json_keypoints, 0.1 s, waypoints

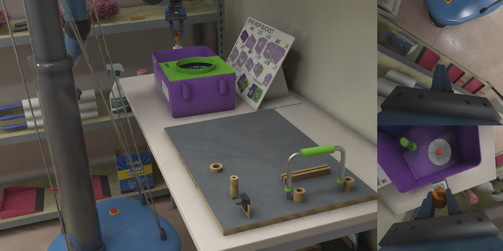R 527 175 1002, 0 0 -100, -83 55 0, 30. L 73 431 671, 0 0 -100, -100 -3 0, 0. Base. Camera -602 -1446 1487, 53 74 -43, 80 -60 -6
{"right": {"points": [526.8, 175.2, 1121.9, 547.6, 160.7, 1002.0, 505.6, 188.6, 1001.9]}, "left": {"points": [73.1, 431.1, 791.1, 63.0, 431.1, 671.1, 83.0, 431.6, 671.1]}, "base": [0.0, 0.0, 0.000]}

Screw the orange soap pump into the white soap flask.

{"right": {"points": [526.4, 175.3, 1097.1, 535.4, 169.6, 977.1, 518.3, 181.0, 977.1]}, "left": {"points": [73.3, 432.7, 790.7, 63.1, 431.7, 670.7, 83.1, 432.1, 670.7]}, "base": [-0.4, -0.4, 0.000]}
